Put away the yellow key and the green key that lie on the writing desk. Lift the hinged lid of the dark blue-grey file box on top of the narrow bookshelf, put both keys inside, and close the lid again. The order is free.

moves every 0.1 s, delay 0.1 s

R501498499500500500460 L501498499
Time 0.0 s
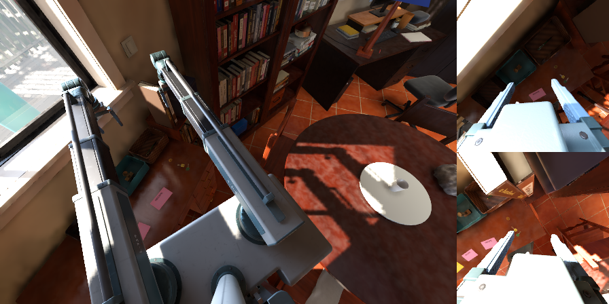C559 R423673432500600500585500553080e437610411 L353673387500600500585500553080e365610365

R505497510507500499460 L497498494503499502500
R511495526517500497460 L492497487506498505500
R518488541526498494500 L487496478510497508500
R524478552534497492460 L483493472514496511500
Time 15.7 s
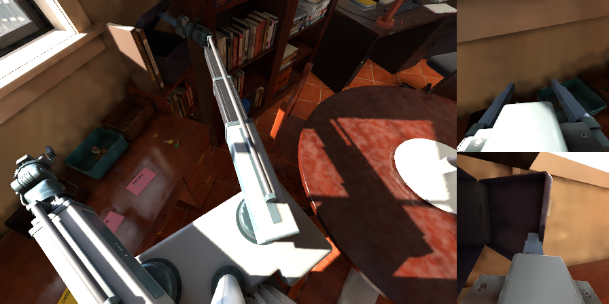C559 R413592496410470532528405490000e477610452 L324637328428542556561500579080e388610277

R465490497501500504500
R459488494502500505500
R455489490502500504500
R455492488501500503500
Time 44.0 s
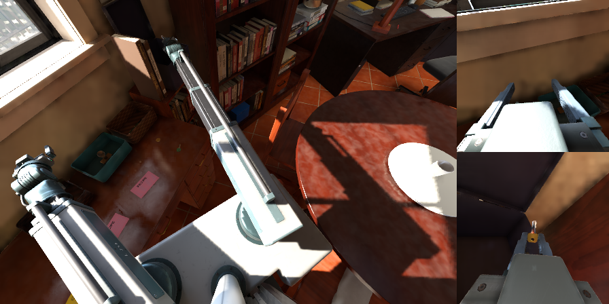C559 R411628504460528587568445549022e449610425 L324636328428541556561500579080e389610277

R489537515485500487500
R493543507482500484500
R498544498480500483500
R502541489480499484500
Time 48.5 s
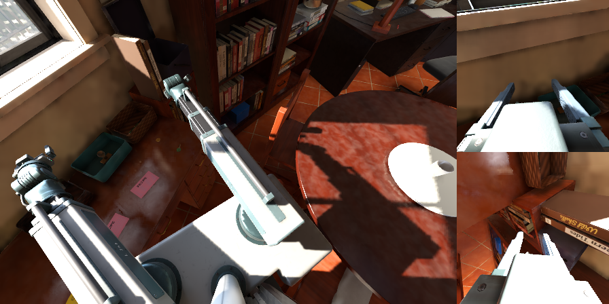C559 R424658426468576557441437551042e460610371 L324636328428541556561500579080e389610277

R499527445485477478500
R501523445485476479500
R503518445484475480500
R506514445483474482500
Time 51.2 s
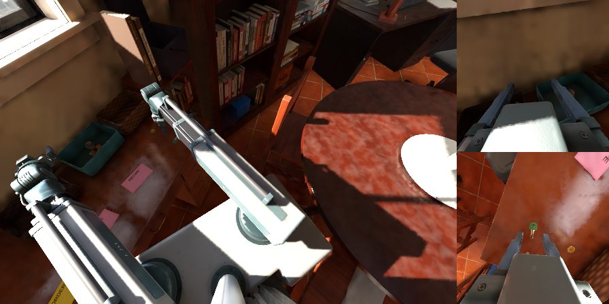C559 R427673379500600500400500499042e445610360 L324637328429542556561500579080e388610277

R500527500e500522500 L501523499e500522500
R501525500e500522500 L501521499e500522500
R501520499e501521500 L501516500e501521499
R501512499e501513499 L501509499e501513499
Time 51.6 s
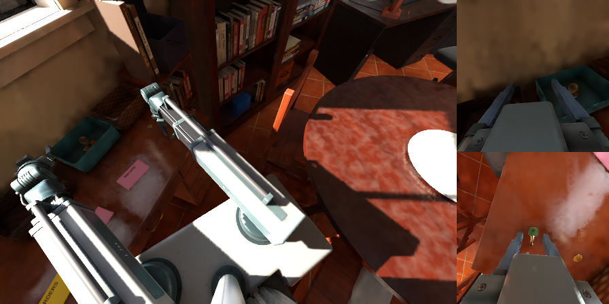C559 R427673379500600500400500499042e445610360 L324637328428542556561500579080e388610277

hold
hold
hold
hold
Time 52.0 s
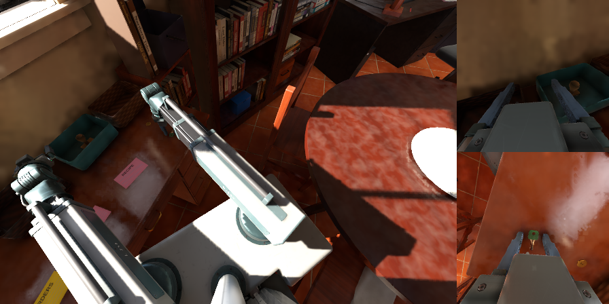C559 R427673379500600500400500499042e445610360 L324636328428541556561500579080e389610277

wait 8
R500500500 L501500500
R501501500 L501501500
hold
R501499499
hold
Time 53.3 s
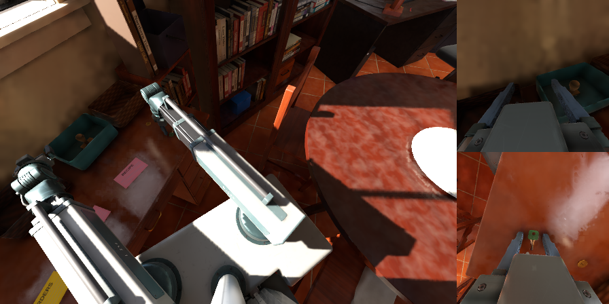C559 R427673379500600500400500499042e445610361 L324636328428541556561500579080e389610277

hold
hold
L500499499
R501500499
hold
L501499500
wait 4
R501499499
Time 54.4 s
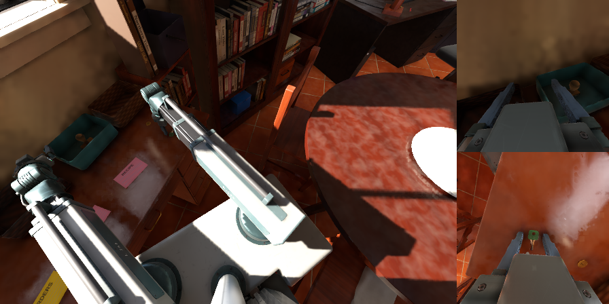C559 R427673379500600500400500499042e444610361 L324636328428540556561500579080e388610278

hold
hold
hold
R501499499500500500493
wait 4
R500499500500500500493
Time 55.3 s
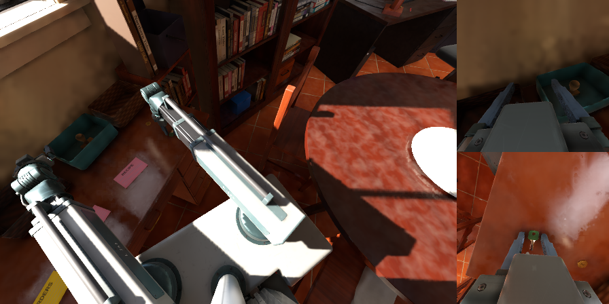C559 R427673379500600500400500499035e444610361 L324636328428540556561500579080e388610278

hold
R500500501
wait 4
R500500501500500500493
hold
hold
hold
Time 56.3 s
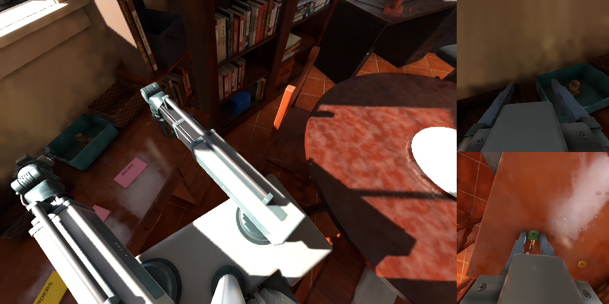C559 R427673379500600500400500499029e444610361 L324636328428540556561500579080e388610278

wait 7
R500499501 L500499501
hold
hold
hold
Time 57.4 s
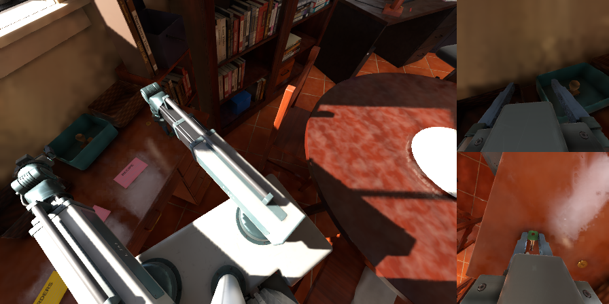C559 R427673379500600500400500499023e445610361 L324636328428541556561500579080e388610278

R500499501500500500493
hold
hold
R500499501500500500504
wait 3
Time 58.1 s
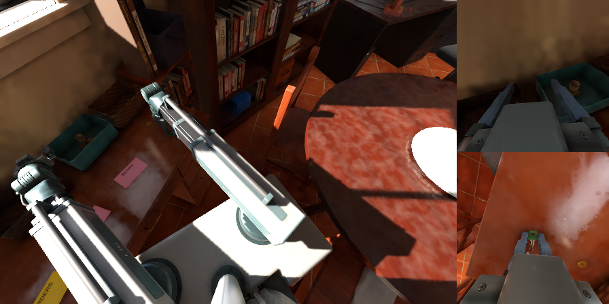C559 R427673379500600499400500499022e445610361 L324636328428541556561500579080e388610277

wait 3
R500498500 L501497500
R500494500e500495500 L501493500e500495500
R501487500e500488500 L501486499e500488500
R501479500e500482500 L501479499e500482500
R501474499e500478500 L501474499e500478500
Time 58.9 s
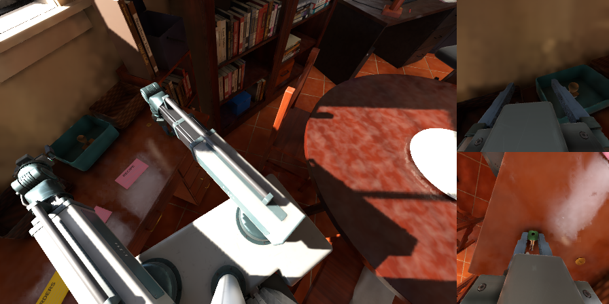C559 R427673379500600499400500499022e445611361 L324636328428540556561500579080e389611277

R501470499e500477500 L501470499e501477499
R501470499e500478500 L501471499e501478499
R501470500e500478500 L500472499e500478500
R500469500e500478500 L500473500e500478500
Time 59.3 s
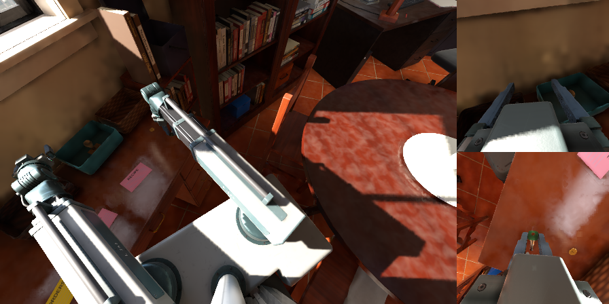C559 R427673379500600499400500499022e445611361 L324635328427539557561500579080e389611277

R500470500e500478500 L501474500e500478500
R501470499e500478499 L501474499e500478500
R501470499e500478499 L501474499e500478500
R501470499e500478500 L501473499e500478500
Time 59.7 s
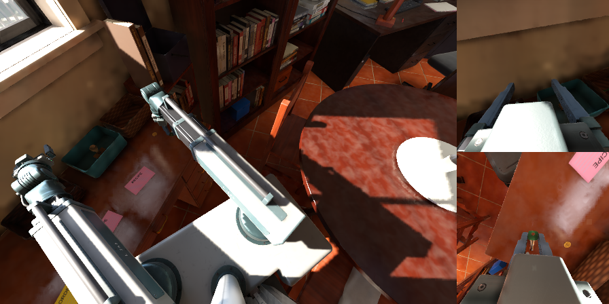C559 R427673379500600499400500499022e445611361 L324635328427539557561500579080e389611277

R501471499e500478500 L501474500e500478500
R501471499e500478500 L501474499e500478500
R501474500e500478500 L501477499e499478500
R500479500e500481500 L501482499e499481501
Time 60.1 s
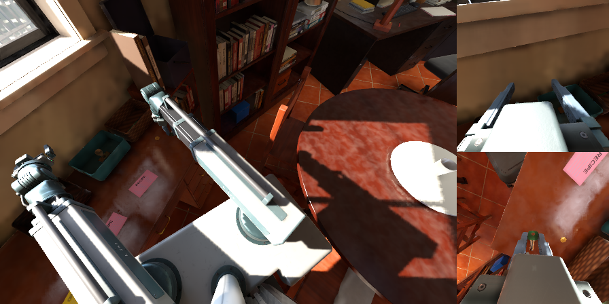C559 R427673379500600499400500499022e445611361 L324635328427539556561500579080e389611277

Re500490500 Le499490501
R501497499 L501497500
hold
hold
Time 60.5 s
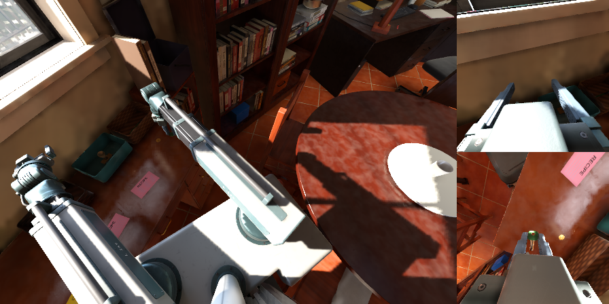C559 R427673379500600499400500499022e445610361 L324636328428541556561500579080e389610277

R500498502501501501500
R498498513505507504500
R496497527509514508500
R494494542513521513500
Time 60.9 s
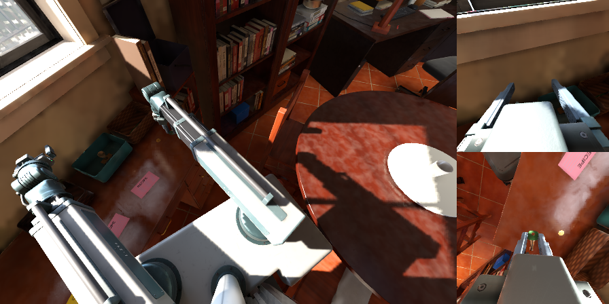C559 R426673383496600504400496506022e445610361 L324636328428541556561500579080e389610277

R493489552516525517500
R495484556517526519500
R497479558517527521500
R499474557516526523500
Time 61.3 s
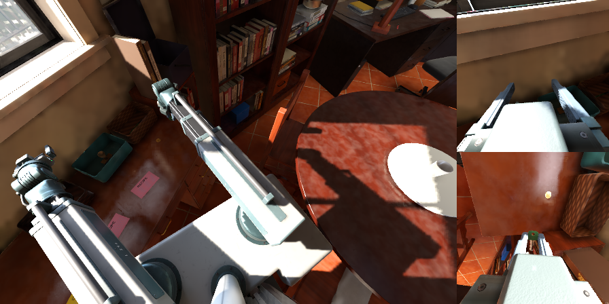C559 R423668405478593530413467537022e452610366 L324636328428541556561500579080e389610277

R501469556516525524500
R503465556515523525500
R505463554514521525500
R506461552512520526500
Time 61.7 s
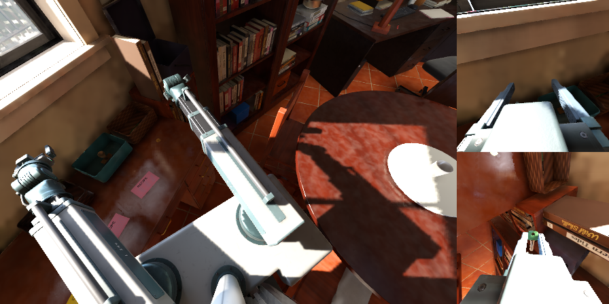C559 R423658426466576555443436552022e459610371 L324636328428541556561500579080e389610277

R507459551512519527500
R507459550510517527500
R506459550509515528500
R503459552508514529500
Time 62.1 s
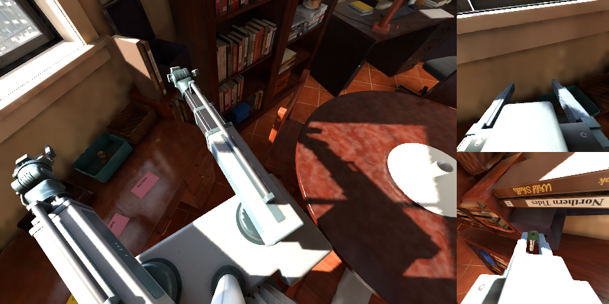C559 R426640452459547578494413549022e464610380 L324636328428541556561500579080e389610277

R499462552506512530500
R493467555502510530500
R487475556499508529500
R479485556494507526500
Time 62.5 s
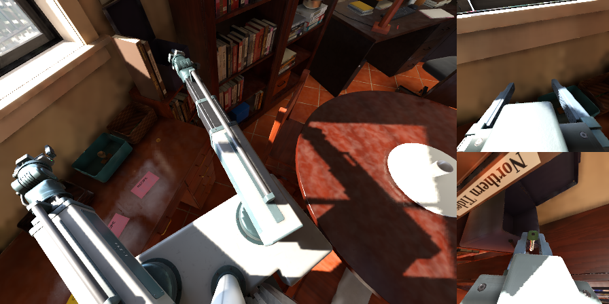C559 R424626475458525587539418542022e463610396 L324636328428541556561500579080e389610277

R475495553491505523500
R477504543490504516500
R482508530490502509500
R490506514494501504500
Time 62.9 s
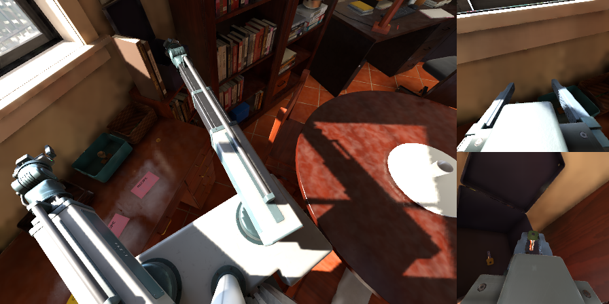C559 R414626496457524587563439548022e453610417 L324636328428541556561500579080e389610277

hold
hold
hold
hold
